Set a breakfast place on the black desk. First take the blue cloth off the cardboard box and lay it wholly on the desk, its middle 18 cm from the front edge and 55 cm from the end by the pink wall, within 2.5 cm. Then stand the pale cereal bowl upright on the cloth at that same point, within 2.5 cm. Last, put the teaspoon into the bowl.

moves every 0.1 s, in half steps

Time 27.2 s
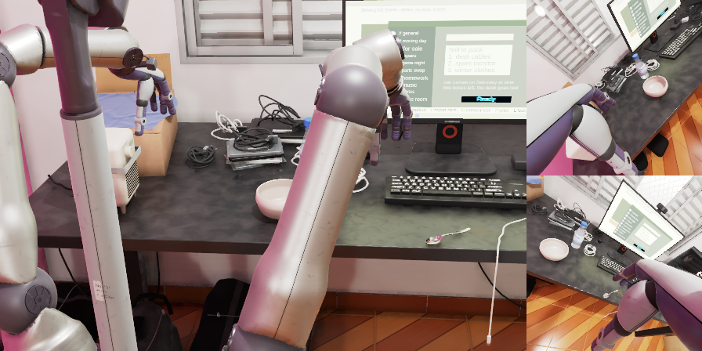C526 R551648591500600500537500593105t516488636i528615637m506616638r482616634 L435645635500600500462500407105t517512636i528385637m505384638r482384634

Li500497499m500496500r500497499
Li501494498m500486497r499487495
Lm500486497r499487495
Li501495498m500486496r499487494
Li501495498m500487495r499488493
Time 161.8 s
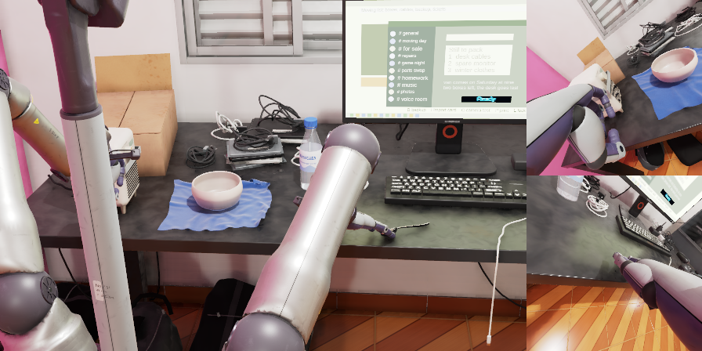C526 R539731622497600497566504575033t561614582i533659606m505670611r478660606 L406697649500599511507511401004t517468613i525430614m505464599r489470588

R502490498m500501500
R504486496
R506486494
R508488494m500500499
R510490494m500501499
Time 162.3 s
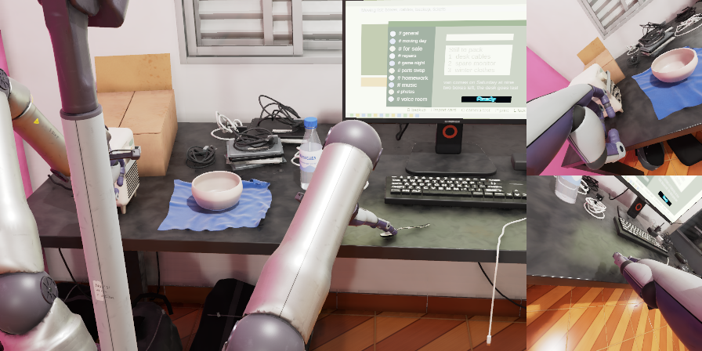C526 R540728620497600497565504575034t561614582i533659606m506670611r478660606 L406697648500599511507511401004t517468613i525430614m505464599r489470588

R506494496
Rm500501499
hold
hold
R502506498
R506514496
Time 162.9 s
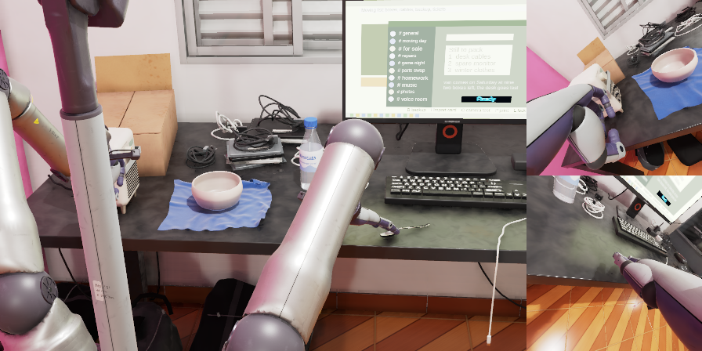C526 R541728620497600497565504575034t561614582i533659606m506671610r478660606 L406697648500599511507511401004t517468613i525430614m505464599r489470588

R506516496
R502514498
R498512498
R498510498
hold
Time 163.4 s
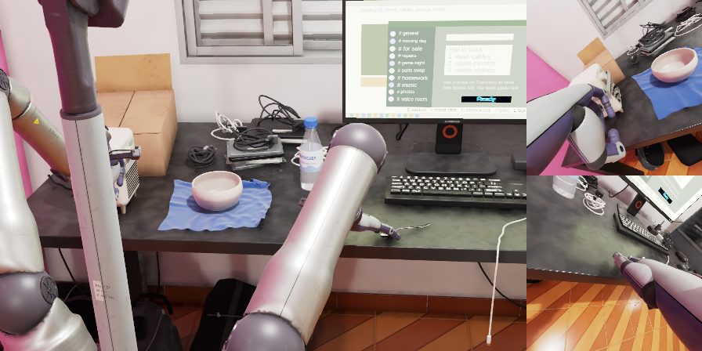C526 R542731619498600497565504575035t561614582i533659606m505672608r478660606 L406697648500599511507511401004t517468613i525430614m506464598r489470588

Rm500499500
hold
hold
R500504500m500499501
R500506500
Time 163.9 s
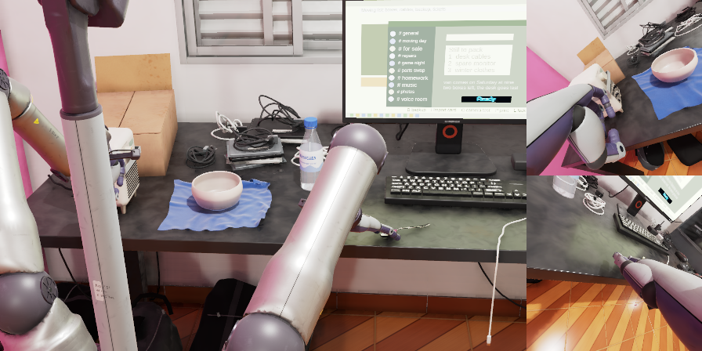C526 R542732619498600497565504575035t561614582i533659606m505673607r478660606 L406697648500599511507511401004t517468613i525430614m505464599r489470588

R492506502498502502500m500498502
R478504505498506502500m500496505
R456502511500510500500m500495506
R440502514500512500500m500495506
R434504516498512502500m500495506
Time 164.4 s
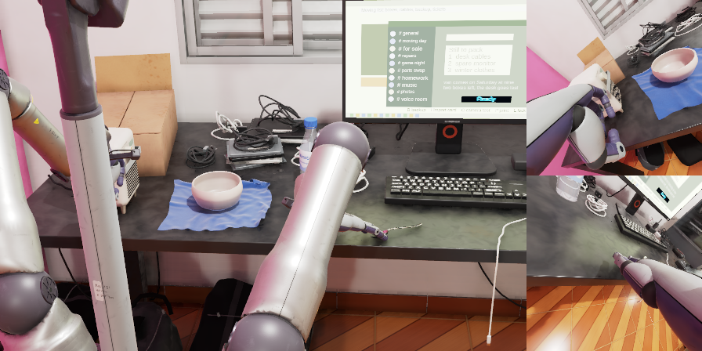C526 R532732622498600498571503570034t561614582i533659606m505671609r478660606 L406697648500599511507511401004t517468613i525430614m505464599r489470588

R434504516498512502500
R432504516498512502500
R432504518500512502500m500494506
R434506516500510502500m500494507
R436506516498508500500
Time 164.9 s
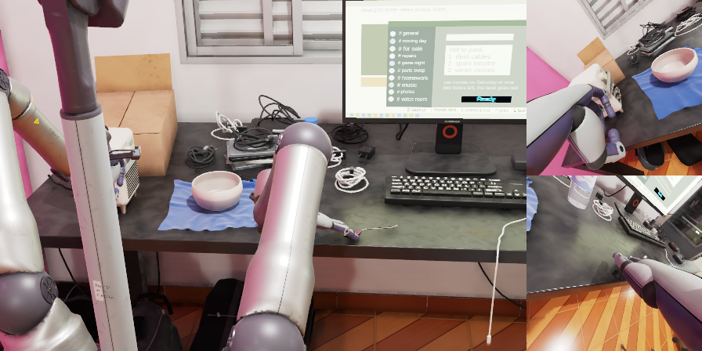C526 R515732627498600499579502561034t561614582i533659606m506671609r478660606 L406697648500599511507511401004t517468613i525430614m506464599r489470588

R436506514498508500500m500494507
R436506514498506502500
R438506514498506502500m500494507
R438508514498506502500m500493507
R438508514500504502500m500493508
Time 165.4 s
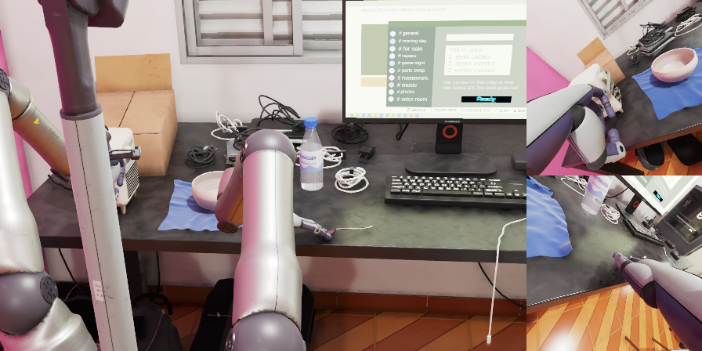C526 R498733631500600500583500555034t561614582i533659606m505670610r478660606 L406697648500599511507511401004t517468613i525430614m505464598r489470588

R438508514500504502500
R438508514498504502500m500493508
R440508514498504502500
R438508514498504504500
R440508512498506504500
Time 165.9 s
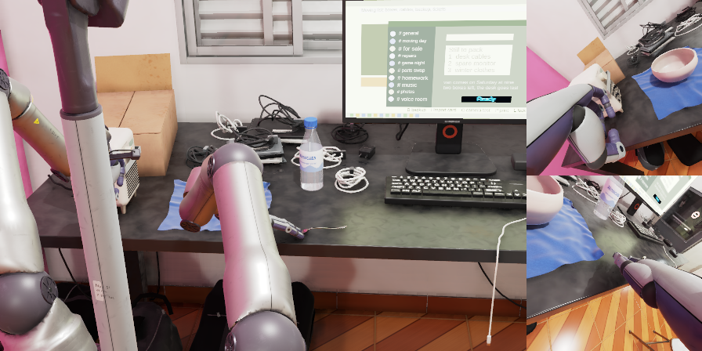C526 R482733635501600500586499551034t561614582i533659606m506671610r478660606 L406697648500599511507511401004t517468613i525430614m505464599r489470588

R446508511498504502500m500493509
R454508511500502502500m500492509
R464508509500502504500
R474506505498502504500
R486506504
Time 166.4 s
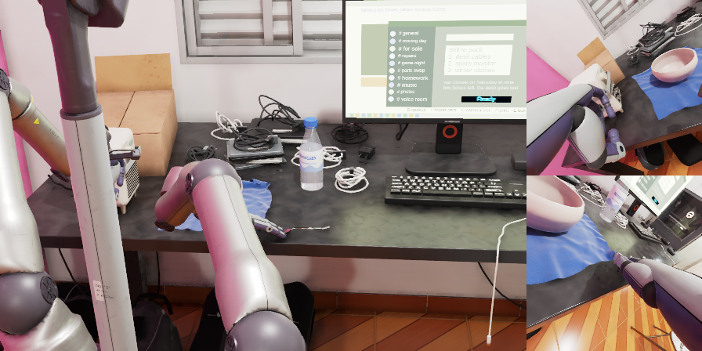C526 R472733637503600501588497548033t561614582i533659606m505670611r478660606 L406697648500599511507511401004t517468613i525430614m506464598r489470588

hold
hold
hold
R498500500
R498494500
R500486498m500493508
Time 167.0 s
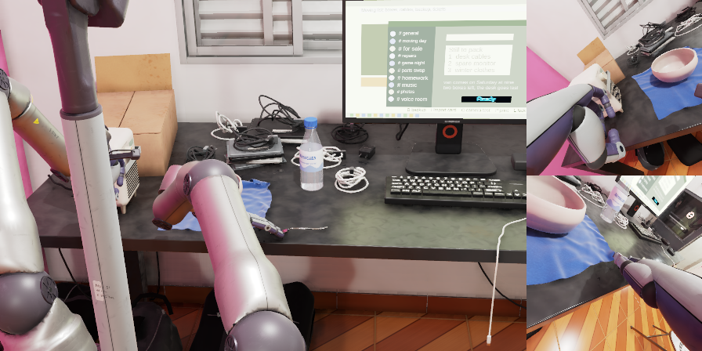C526 R472732637503600501588497548032t561614582i533659606m506668614r478660606 L406697648500599511507511401004t517468613i525430614m506464599r489470588

R502478496
R508462492498496504500m500497504
R520448485498492504500m500503497 L504500500
R545446473500490502500m500505494 L526502499
R567456466500490502500m500503496 L554506497498500500500
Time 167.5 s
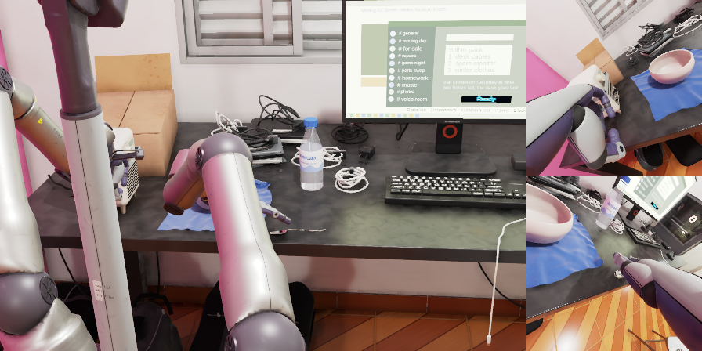C526 R479721633500600500585499553032t561614582i533659606m505667614r478660606 L410698648500599511507511401004t517468613i525430614m506464599r489470588

R585470460498492502500m500502497 L582508498
R593484456498492502500m500502497 L598508499498500500500
R597490454498492502500 L604508497498500500500
R599488455498492500500 L606508497498500500500
R599488457500492500500 L606510497496500500500
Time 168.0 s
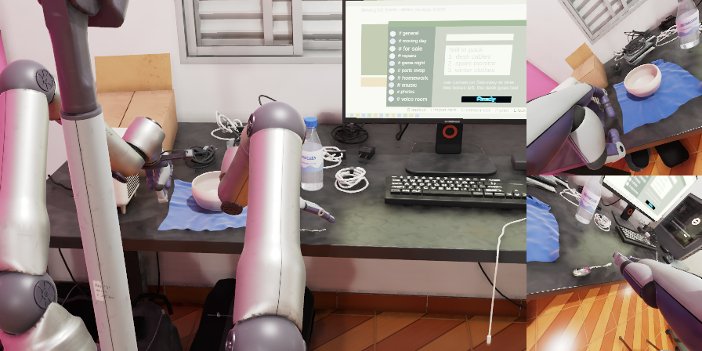C526 R504716620500600499580501560033t561614582i533659606m506670611r478660606 L437700648500600508507508401004t517468613i525430614m505464599r489470588

R597488456500492502500 L606508497
R597488454498494502500 L606508497498500500500
R597488454498494500500 L604508497498500500500
R599490455500492500500 L604510497498500500500
R599490455500492500500 L606510497
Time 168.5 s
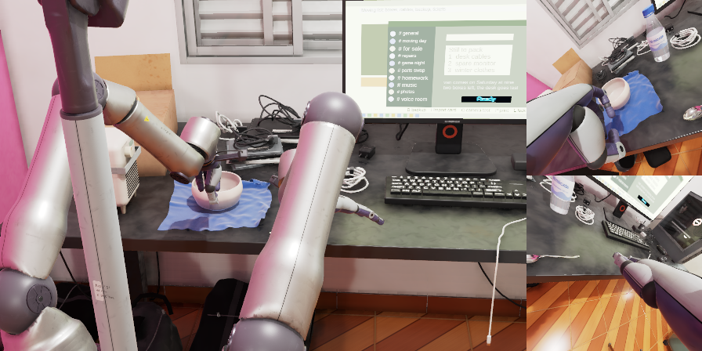C526 R531713608499600499575502566033t561614582i533659606m506670611r478660606 L466702647500600506507506400004t517468613i525430614m506464599r489470588

R599488457498492500500 L604510497498500500500
R599488457498492502500 L602512497
R599488455500494502500 L594520500498500500500
R599488455500494500500 L588528502
R597488454498492500500 L584534504
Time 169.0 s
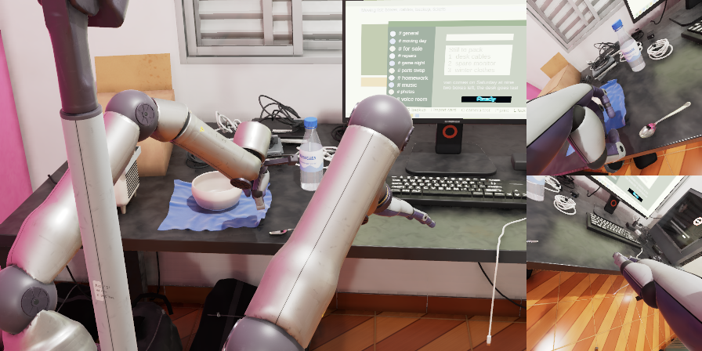C526 R558710596498600498570503571033t561614582i533659606m506670611r478660606 L492708647500600504507504400004t517468613i525430614m505464599r489470588

R597488456498492500500 L582538506
R587490460500494500500 L578542508
R573492466500496500500 L576542508
R559494473500496500500 L566538506
R542496481 L556530505
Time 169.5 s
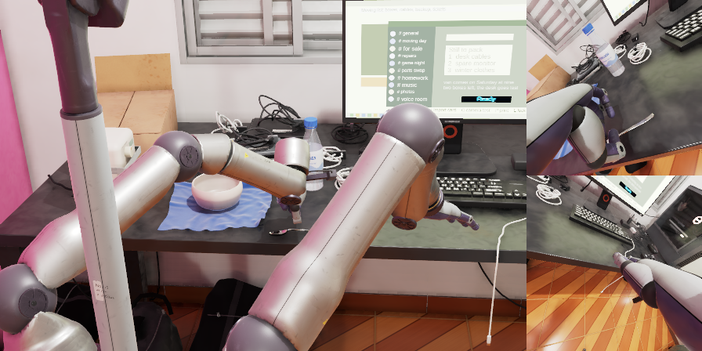C526 R578708587498600497566504575033t561614582i533659606m505670611r478660606 L512719648500600504507504400004t517468613i525430614m505464599r489470588

R522496491500498500500 L544522505
L534518503
L520510503
hold
L500498502500500498500
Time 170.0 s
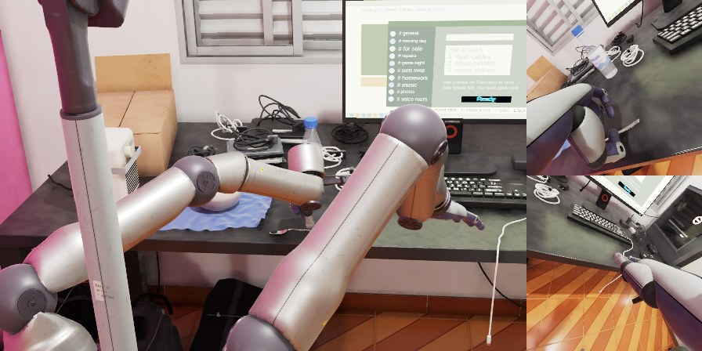C526 R579707586498600497566504575033t561614582i533659606m505670611r478660606 L518722649500600504507504400004t517468613i525430614m505464599r489470588

L500500500
hold
L498502500
L494510502
L488522504498500502500
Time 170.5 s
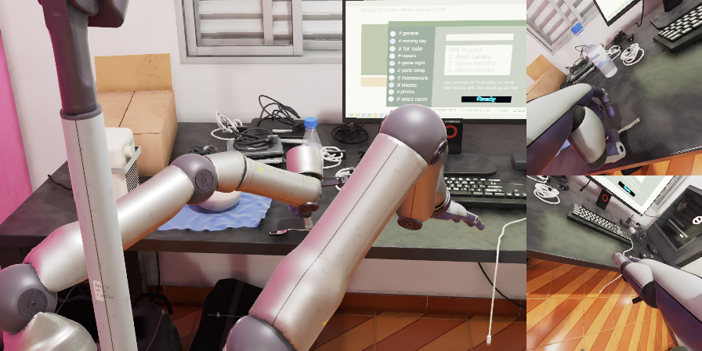C526 R579708586498600497566504575033t561614582i533659606m505670611r478660606 L517723649501600504507504400004t517468613i525430614m505464599r489470588

L486532504
L488536504
L492530502
L496524502
L500516500
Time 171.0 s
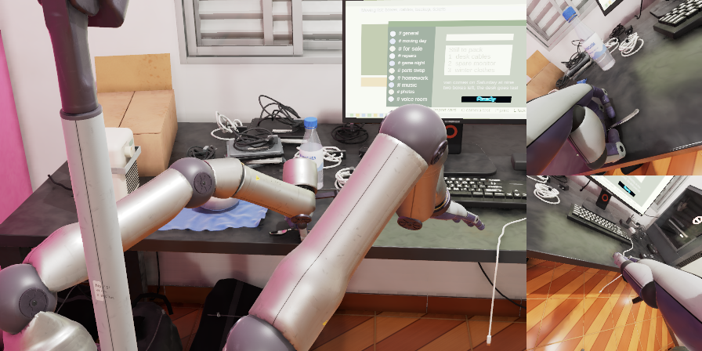C526 R579708586498600497566504575033t561614582i533659606m505670611r478660606 L514731650500600503507503400004t517468613i525430614m505464599r489470588

L500512500
L500506500
L500506500
hold
Lt500501501
Lt501498501i500502501
Lt500496501i499504501
Li499505500
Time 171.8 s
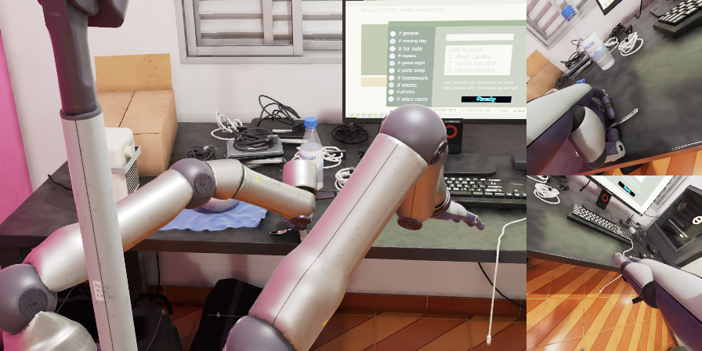C526 R579707586498600497566504575033t561614582i533659606m505670611r478660606 L514731650500600503507503400000t517465613i525433614m505464599r489470588

L500504500t500496500i499505500
Li499505500
Li500505500
Lt500498500i499505500
Lt500497500i499505500
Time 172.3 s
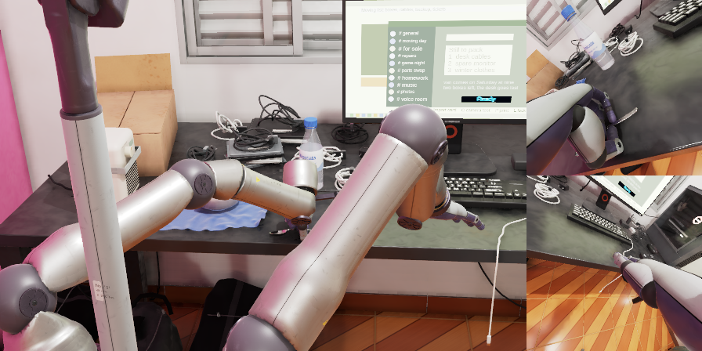C526 R579707586498600497566504575033t561614582i533659606m505670611r478660606 L514732650500600503507503400000t517462612i524441614m505464599r489470588

Lt501500500i500499500
Lt501498499i500501499m500501498r500500498
L500502498t501496498i500503497m500502495r500502495
Li500504497m500502495
L500502500t500496498i499506497m500502495r500501495
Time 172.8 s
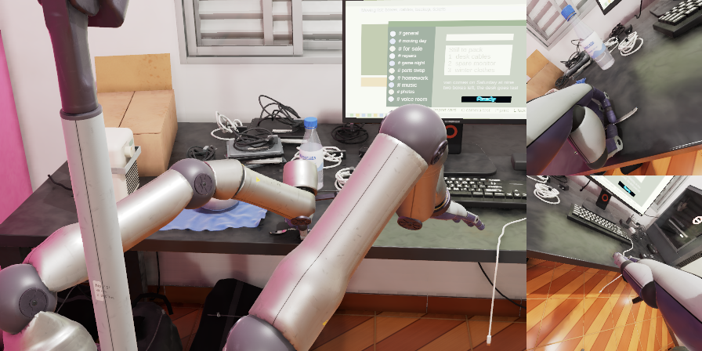C526 R579708586498600497566504575033t561614582i533659606m505670611r478660606 L514732650500600503507503400000t518459612i524441613m506466594r489471584

Lm500502495r500501495
Lm500502495r500501495
Lm500502495r500501495
Lm500501495r500501495
L500500500m500501495r500501495
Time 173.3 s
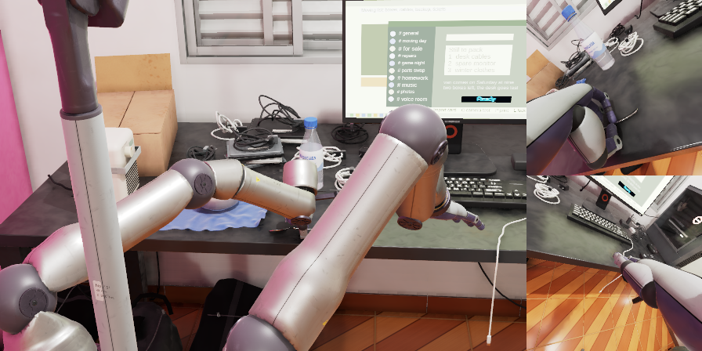C526 R579707586498600497566504575033t561614582i533659606m505670611r478660606 L514731650500600503507503400000t517458611i524442613m505468586r489473575

L500494500m500501495r500500495
L500488498t500497500i499506497m500500496
L500482498
L500478500m500499497r500499498
L494472504t501496498i499505497
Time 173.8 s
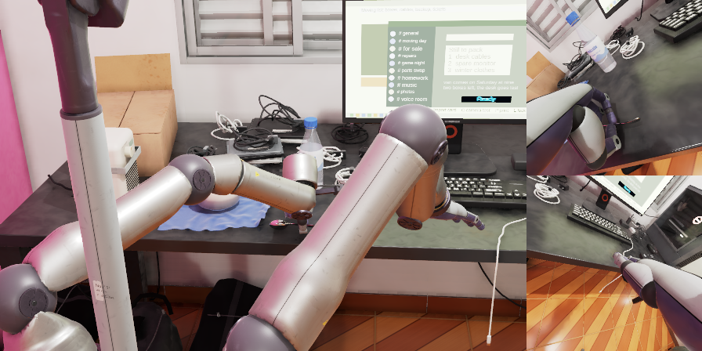C526 R579708586498600497566504575033t561614582i533659606m505670611r478660606 L514727650500600503507503400000t516457612i523445613m505468580r489472570

L490466510502502502500
L486464512504504502500
L484460512506504500500
L484460512506502500500
L488468510504502500500
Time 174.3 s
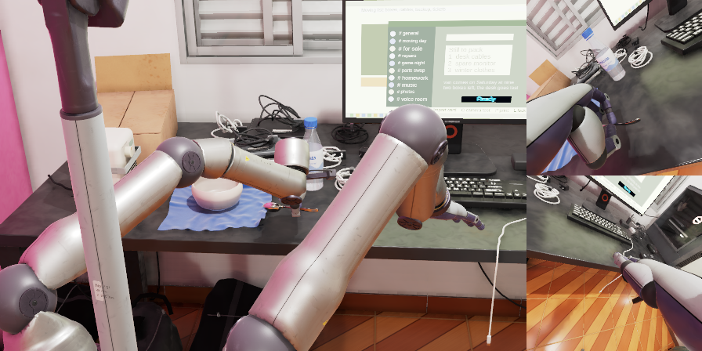C526 R579708586498600497566504575033t561614582i533659606m506670611r478660606 L510717653499600508504508400000t516457612i523445613m506468579r489472570

L494482506
hold
hold
hold
L500474500
L498448502
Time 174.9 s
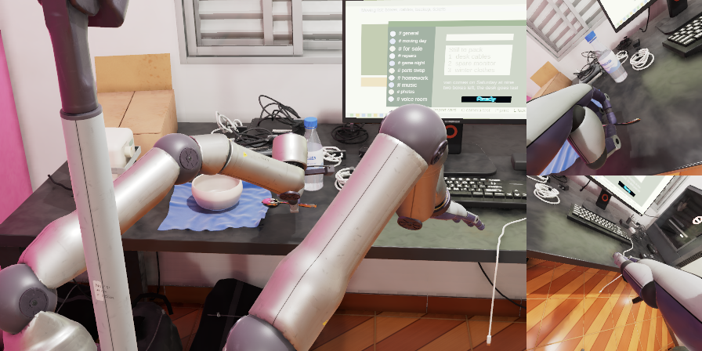C526 R579708586498600497566504575033t561614582i533659606m505670611r478660606 L510714654499600508504508400000t516457612i523445613m505468579r489472570

L486440516498496492500
L471454529496490486500
R500500500 L455468545495484478500
L451484553493480474500
L443490557493478472500
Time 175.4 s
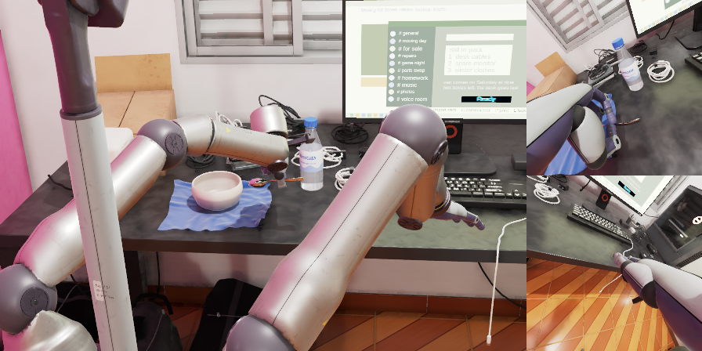C526 R579707586498600497566504575033t561614582i533659606m505670611r478660606 L502703663514599505516502401000t516457612i523445613m506468579r489472570

L447488555493480472500
L445488557493480470500
L447492557495480472500
L443490557495480472500
L445490557493480472500
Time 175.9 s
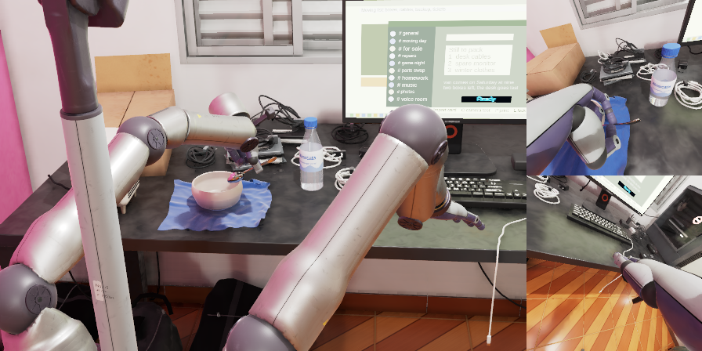C526 R579708586498600497566504575033t561614582i533659606m505670611r478660606 L488700678540592504533489406000t516457612i523445613m506468579r489472570

L447490555493480472500
L449496553493480472500
L451506545495482476500
L457520533496486484500
L470534517498492492500
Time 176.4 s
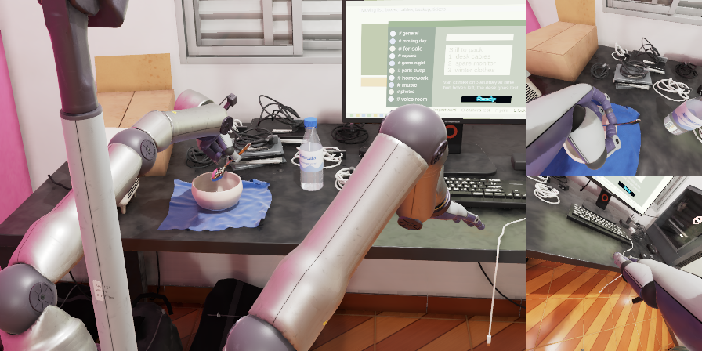C526 R579708586498600497566504575033t561614582i533659606m506670611r478660606 L475700691559581507544475414000t516457612i523445613m505468579r489472570

L480542505
L486534500500500498500
L490528498
L496516498
hold
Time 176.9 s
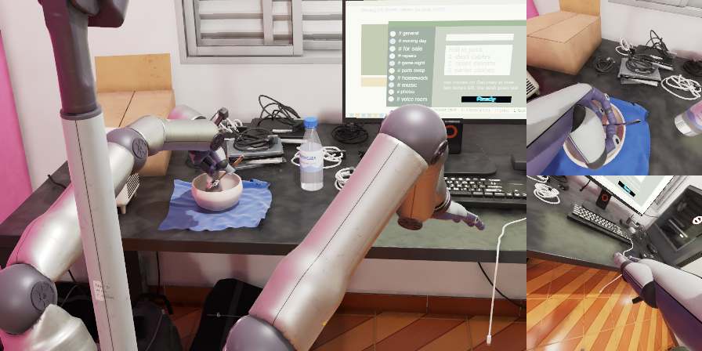C526 R579708586498600497566504575033t561614582i533659606m505670611r478660606 L472708691560579507545474414000t516457612i523445613m505468579r489472570

hold
L500506502
L500512502
L500518502
L500522502
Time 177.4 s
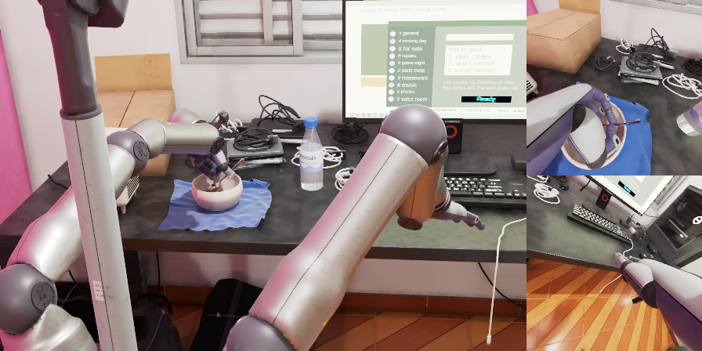C526 R579708586498600497566504575033t561614582i533659606m506670611r478660606 L472711691560579507545474414000t516457612i523445613m506468579r489472570

L500522504
L498516504
L500512502
L500510500
hold
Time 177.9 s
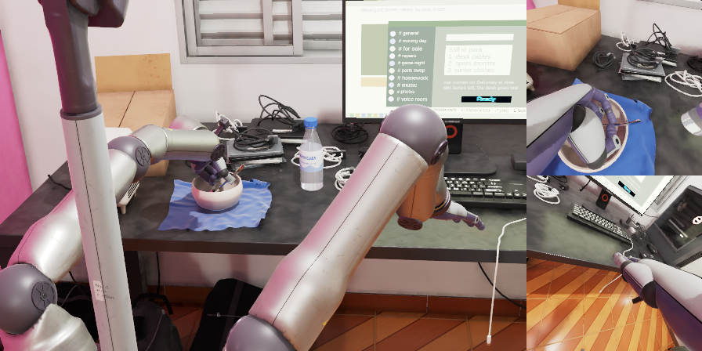C526 R579708586498600497566504575033t561614582i533659606m505670611r478660606 L471715692560579507545474414000t516457612i523445613m506468579r489472570

hold
hold
Lt502497499i500504498
Lt501499499i500501499
Lt500501500i500499500
Lt500502500
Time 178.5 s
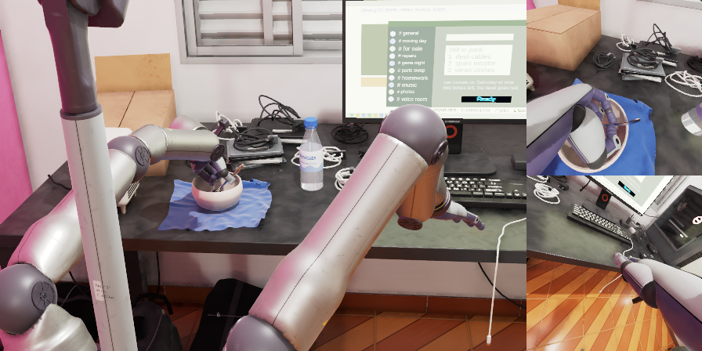C526 R579708586498600497566504575033t561614582i533659606m506670611r478660606 L471715692560579507545474414000t516457612i524444614m505468579r489472570

Lt500503500i500498499
Lt500503501i500498499
Lt500506500i501492500m500500503r500500503
Lt500508501i501488501m500498510r500499510
Lt501506501m500498513r500499512
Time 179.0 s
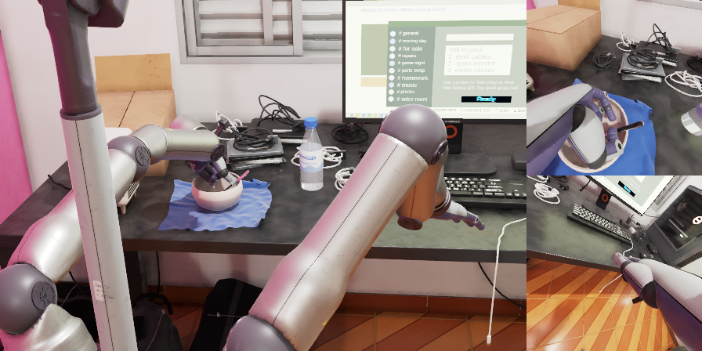C526 R579708586498600497566504575033t561614582i533659606m506670611r478660606 L471715692560579507545474414000t516465612i524435614m505468583r489472574

Lt501502500m500497513r500498510
Lt501500500m500497509r500498508
hold
Lm500499503r500499503
hold
Lr500500501
L500498500t500503500i500497500
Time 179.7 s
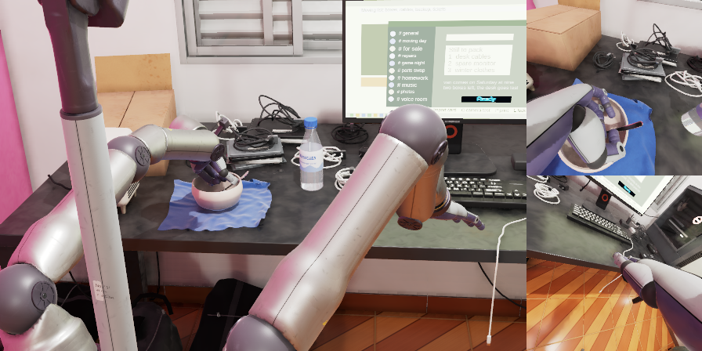C526 R579708586498600497566504575033t561614582i533659606m506670611r478660606 L471715692560579507545474414004t517467613i525430614m506464598r489469588

L500482500t500508502i501492500
L500464500t500510503i501487502
L500446498t500513510i501484513
L500436496500502502500t500514517i501484523
L498438484498504504500t495519519i501485519
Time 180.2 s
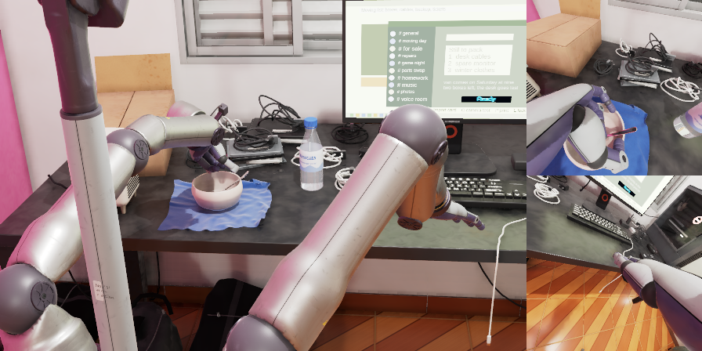C526 R579708586498600497566504575033t561614582i533659606m505670611r478660606 L471704692560580507544474414030t518484625i526410629m505464598r489469588

L497450468498508506500t497518512i501484509
L493456448498514508500t499517504i502484502
L490468432496520512500t503514500i501488500
L488478418496522514500t504509499i501492499
L490482410496524516500t501506499
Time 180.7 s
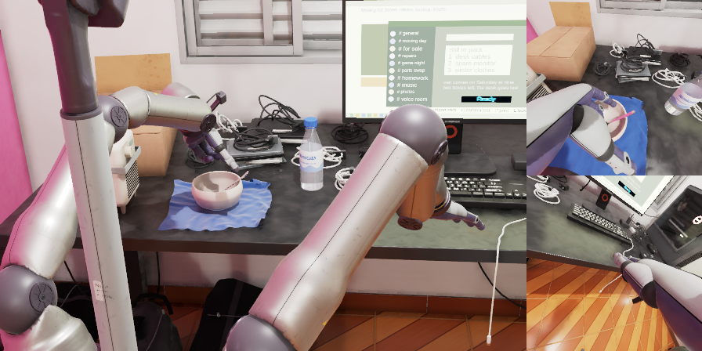C526 R579708586497600497566504575033t561614582i533659606m506670611r478660606 L469694676553585497534476409067t517510636i528388638m506464598r489469588

L490484408494526516500
L488486406494526518500i500499500
L488486404494526518500
L490486408494526516500
L492488420494524514500
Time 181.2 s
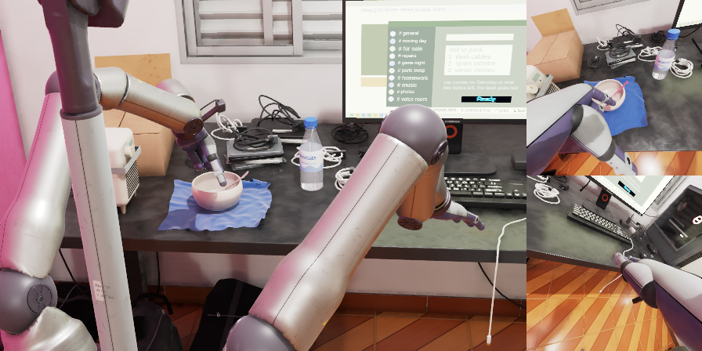C526 R579708586497600497566504575033t561614582i533659606m506670611r478660606 L466689650537591483516476404071t517513636i528386638m506464598r489469588

L492490434494520512500
L493492448496514510500
L495494464498510508500
L499498480498506504500
hold
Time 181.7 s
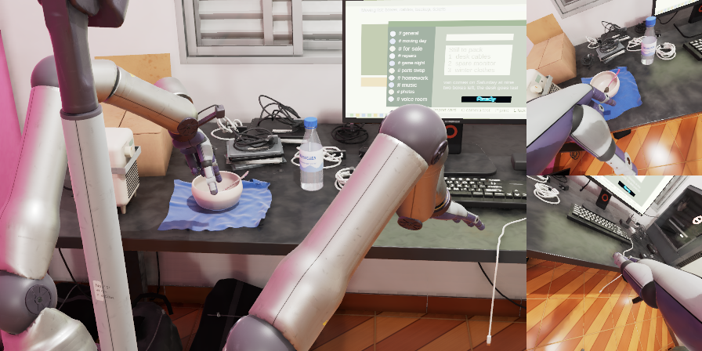C526 R579708586498600497566504575033t561614582i533659606m506670611r478660606 L464687637527593477506474404071t517513636i528386638m505464598r489469588

hold
hold
hold
hold
hold
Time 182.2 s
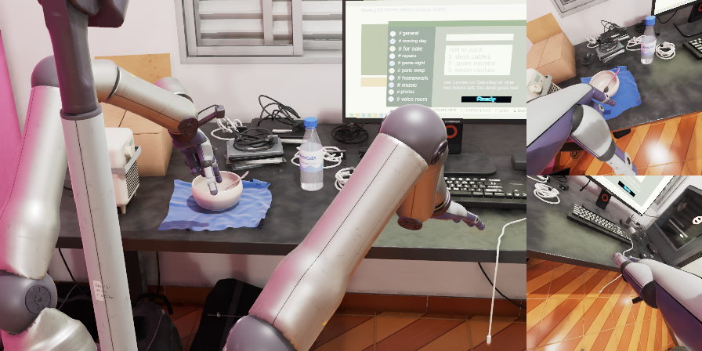C526 R579708586498600497566504575033t561614582i533659606m506670611r478660606 L464688637527593476506474404071t517513636i528386638m505464598r489469588

hold
hold
hold
hold
hold
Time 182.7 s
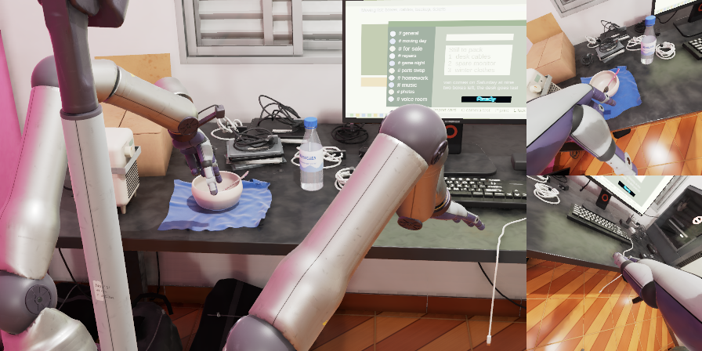C526 R579708586498600497566504575033t561614582i533659606m505670611r478660606 L464688637527593476506474404071t517513636i528386638m506464598r489469588

done
